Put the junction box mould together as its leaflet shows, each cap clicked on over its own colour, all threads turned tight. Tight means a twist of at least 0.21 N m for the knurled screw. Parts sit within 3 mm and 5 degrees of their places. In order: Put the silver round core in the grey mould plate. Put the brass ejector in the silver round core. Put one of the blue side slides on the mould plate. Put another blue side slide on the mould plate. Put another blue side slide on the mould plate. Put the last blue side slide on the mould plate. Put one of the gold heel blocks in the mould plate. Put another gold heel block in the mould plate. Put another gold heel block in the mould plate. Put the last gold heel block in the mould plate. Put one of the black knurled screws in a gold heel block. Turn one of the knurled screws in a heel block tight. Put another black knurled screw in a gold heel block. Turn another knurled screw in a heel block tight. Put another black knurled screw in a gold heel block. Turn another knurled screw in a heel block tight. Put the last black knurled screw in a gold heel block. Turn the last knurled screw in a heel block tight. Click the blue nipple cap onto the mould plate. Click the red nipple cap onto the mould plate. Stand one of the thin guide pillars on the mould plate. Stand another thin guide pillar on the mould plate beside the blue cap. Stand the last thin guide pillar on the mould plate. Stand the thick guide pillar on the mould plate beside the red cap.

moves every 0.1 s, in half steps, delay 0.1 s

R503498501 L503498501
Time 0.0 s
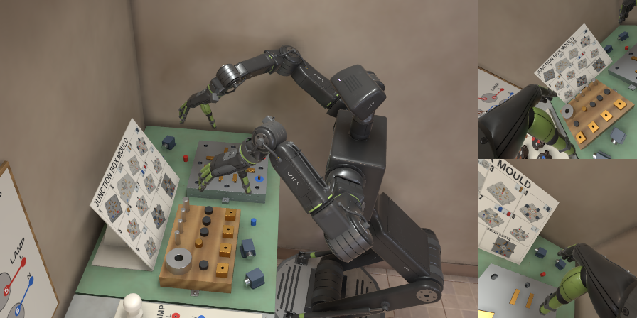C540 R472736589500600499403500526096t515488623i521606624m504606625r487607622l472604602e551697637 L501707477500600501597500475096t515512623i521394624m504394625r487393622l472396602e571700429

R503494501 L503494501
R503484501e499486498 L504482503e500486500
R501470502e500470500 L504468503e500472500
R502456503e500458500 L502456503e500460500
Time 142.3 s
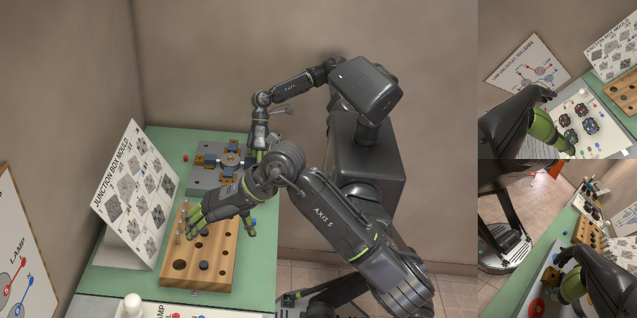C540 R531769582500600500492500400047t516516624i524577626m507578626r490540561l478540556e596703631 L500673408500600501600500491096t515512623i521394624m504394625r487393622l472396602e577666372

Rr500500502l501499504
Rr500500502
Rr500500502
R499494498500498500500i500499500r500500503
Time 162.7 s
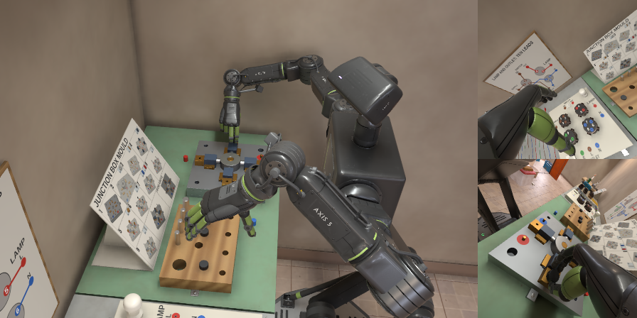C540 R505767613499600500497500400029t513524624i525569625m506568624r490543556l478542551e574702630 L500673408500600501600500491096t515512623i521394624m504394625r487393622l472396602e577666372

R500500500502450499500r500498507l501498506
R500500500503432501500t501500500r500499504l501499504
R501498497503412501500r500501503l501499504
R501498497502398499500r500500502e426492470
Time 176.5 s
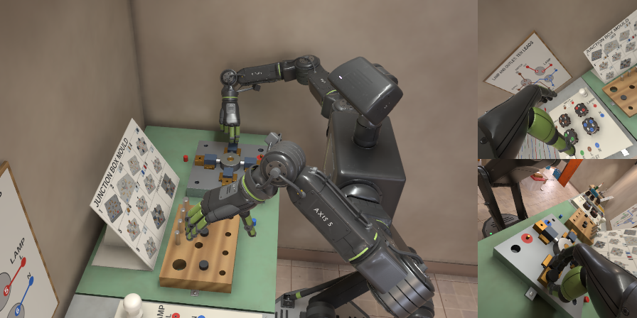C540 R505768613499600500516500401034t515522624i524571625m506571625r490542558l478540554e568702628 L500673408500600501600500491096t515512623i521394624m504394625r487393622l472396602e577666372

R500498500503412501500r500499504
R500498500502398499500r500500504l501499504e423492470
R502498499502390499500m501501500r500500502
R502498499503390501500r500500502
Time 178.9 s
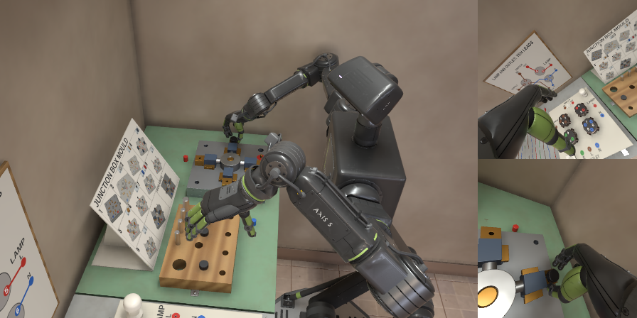C540 R505768613499600500432499573035t515522624i524571625m507572625r490540566l479539560e587700631 L500673408500600501600500491096t515512623i521394624m504394625r487393622l472396602e577666372

R500500500500504500500t500503500i500498500m500497500r499500500l500501500
R500498500500508500500t500501500i499500500
R500498500500516500500t501513497i499493499m499493498r500501499l500500499
R500498500500528500500t503525492i499487497m499488496r500500497l500500497
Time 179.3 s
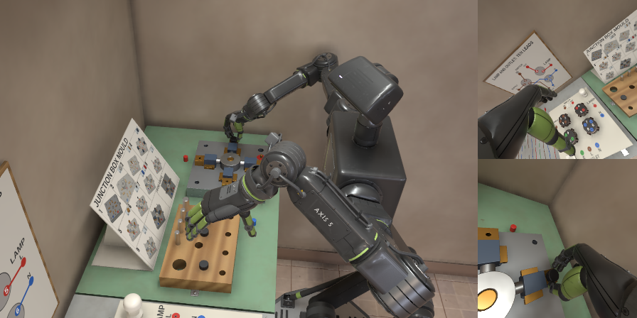C540 R505768613499600500437499577023t515528624i523566625m506566624r490540566l478540559e586700631 L500673408500600501600500491096t515512623i521394624m504394625r487393622l472396602e577666372

R500498500500546500500t504530488i499485495m499486494l501500497
R500498500500564500500m500488495r500500497
R498498501499580498500t504529488i497484495m500487495r500500497l501501498e414478482
R498498501499592498500l501501498
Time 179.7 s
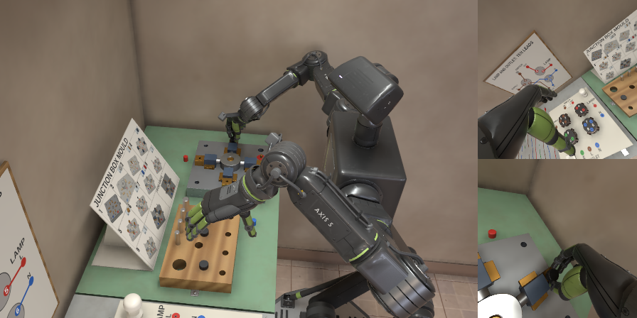C540 R505768613499600499476500597019t514530623i524564625m506563624r490540562l479540556e572697629 L500673408500600501600500491096t515512623i521394624m504394625r487393622l472396602e577666372

R499498503500600500500t505527489i497485495m499488495r500500497l500500498
R499500503500602500500t506525491i498487496m499489496l500500498
R499500503500600500500t505522492i498488496m500491496r500501497l500500498e436498472
R501498502500600500500t505520494i498490497m501492497l500501498
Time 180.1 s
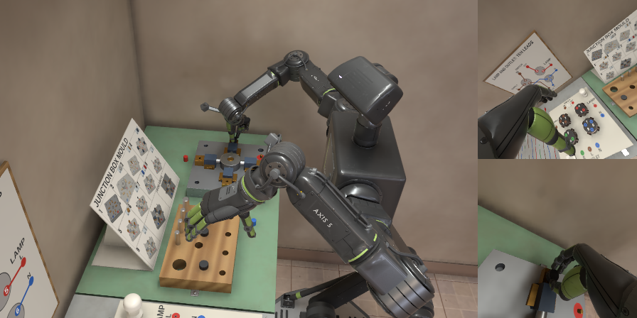C540 R505768613499600500548501588019t513530624i524564625m505563624r490540559l479540553e556696623 L500673408500600501600500491096t515512623i521394624m504394625r487393622l472396602e577666372

R501498502500600500500t505518495i498491497m500493498r500501498l500501498
R499498503499600498500t505516495m500494498r500501499
R501498502497600499500t505515496i498492498m500495498r500501499l500501499e475496484
R501498502498600501500t505514496r500501499
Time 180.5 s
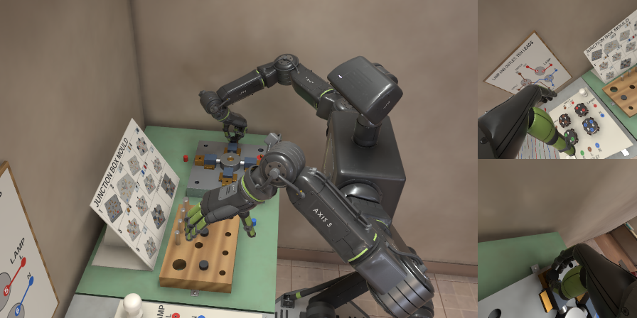C540 R505768613500600500591500542019t514529624i524564625m506563625r490541557l478541551e550697620 L500673408500600501600500491096t515512623i521394624m504394625r487393622l472396602e577666372

R501498502501600502500t504516496r500501499
R501498502498600501500t504516495r499501499
R502498503498602501500
R502498503498602501500e530506517
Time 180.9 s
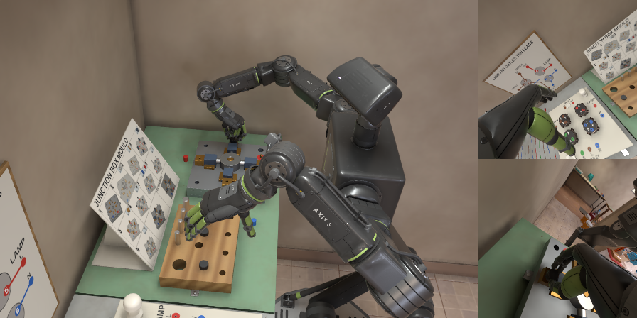C540 R505768613500600500595500470020t515530624i524565626m506563625r490543556l478542551e549698620 L500673408500600501600500491096t515512623i521394624m504394625r487393622l472396602e577666372

R503498501498600501500
R503498501498600501500i498490497m500494498
R503498501498600501500
R503498501498598501500
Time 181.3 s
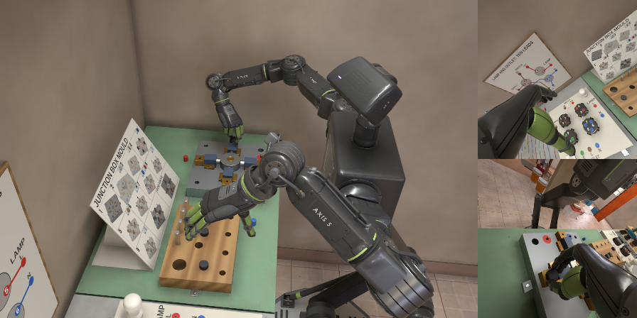C540 R505768613500600501542501409020t515529624i523565625m506563625r489543556l478542551e561700626 L500673408500600501600500491096t515512623i521394624m504394625r487393622l472396602e577666372

R503498501498588501500
R503498501498570501500
R502498499498540501500t503517495i499490497
hold
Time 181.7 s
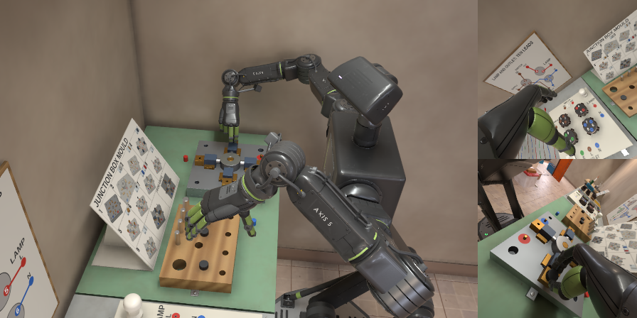C540 R505768613500600500493500400020t515529624i523565625m506563625r489543556l478542551e573701629 L500673408500600501600500491096t515512623i521394624m504394625r487393622l472396602e577666372

hold
Rt503513496i499492497m500496498
Rt501504499i499497499m500498499
R503498498501496502500t500499500i500501500m500501500
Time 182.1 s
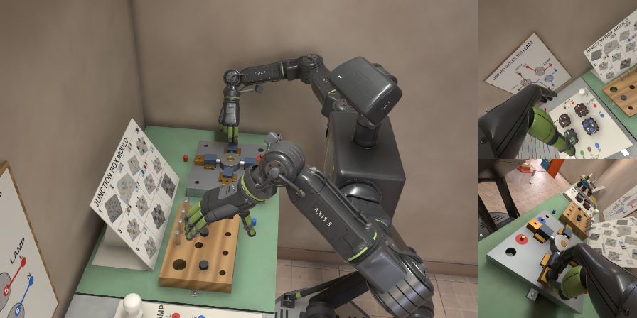C540 R505768613500600500493500400020t515529624i524565625m506563624r489543556l478542551e573701630 L500673408500600501600500491096t515512623i521394624m504394625r487393622l472396602e577666372

R503498498501492502500t500497500i500503500m500503500
R502498499500482500500t500496500i500505500m500506500
R502498499500470500500t500494500i500506500m500508500r500500503l501498503
R500498500500452500500t500496500m500506501r500499504l500499503
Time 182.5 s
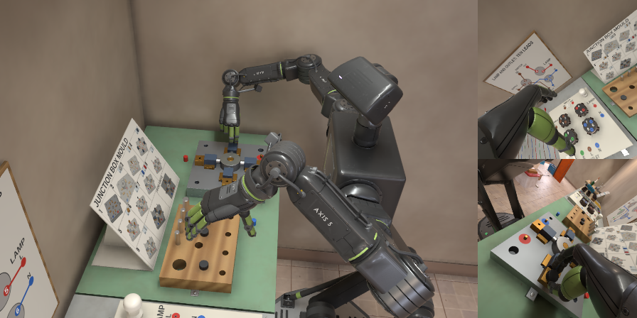C540 R505768613499600500506500400031t515524624i524570625m506569625r489542556l478541551e570701629 L500673408500600501600500491096t515512623i521394624m504394625r487393622l472396602e577666372

R500498500502432499500i500502500r500498507l501498505
R500498500502412499500r500500504l500499503
R500498500503398501500r500500504e428494469
R501498497503390501500l500500502
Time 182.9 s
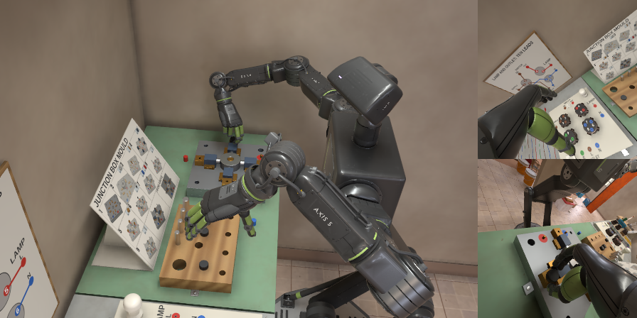C540 R505768613499600500563501422035t514522624i524572625m506572625r490541563l478540556e557701624 L500673408500600501600500491096t515512623i521394624m504394625r487393622l472396602e577666372

R502498499502390499500r500500502
R502498499502390499500r500500502
R503498501502390499500l501500502e478480485
R503496501503388501500r500499501
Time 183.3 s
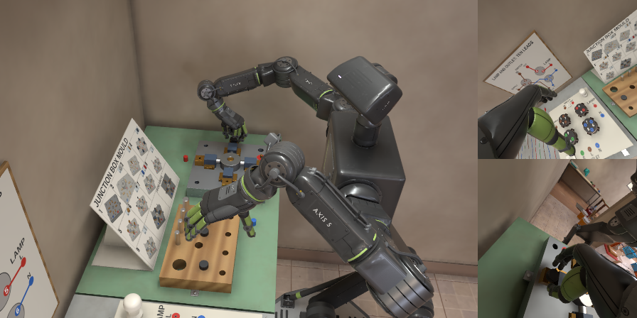C540 R505768613499600500600501493035t514521624i524572625m506572625r490541565l478540558e549698619 L500673408500600501600500491096t515512623i521394624m504394625r487393622l472396602e577666372

R503496501503390501500
R503498501502390499500
R503500501502390499500
R503500501500390500500
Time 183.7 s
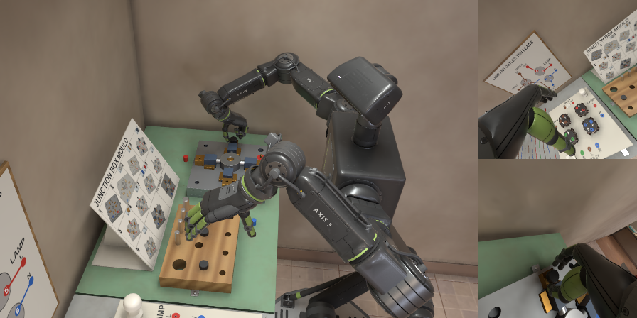C540 R505768613499600500572500569035t514521624i524572625m506572625r490540566l479540559e552695621 L500673408500600501600500491096t515512623i521394624m504394625r487393622l472396602e577666372

R502498499500390500500
R503498501502392499500e561494527
R503498501502392499500
R502500499500390500500
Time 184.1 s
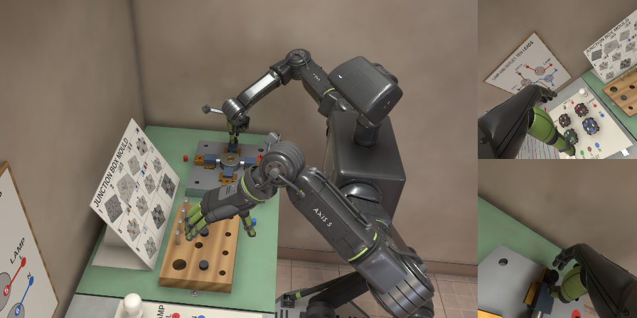C540 R505768613500600500499500600035t514521624i524572625m506572625r490540566l479540559e565695627 L500673408500600501600500491096t515512623i521394624m504394625r487393622l472396602e577666372

R502500499498392501500
R503498501501408502500
R502498503501430502500
R501500502501462502500
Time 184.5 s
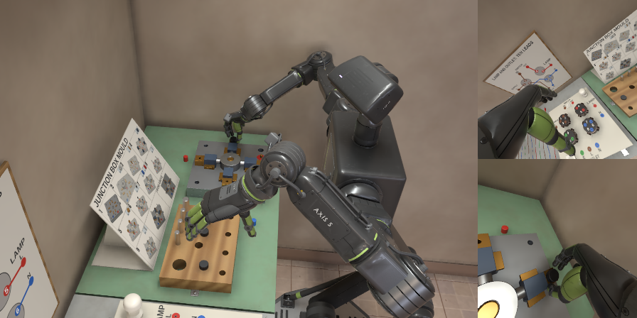C540 R505768613500600500436500577035t515521624i524572625m506572625r490540566l479540559e585699631 L500673408500600501600500491096t515512623i521394624m504394625r487393622l472396602e577666372

hold
R500500500498498501500
hold
hold
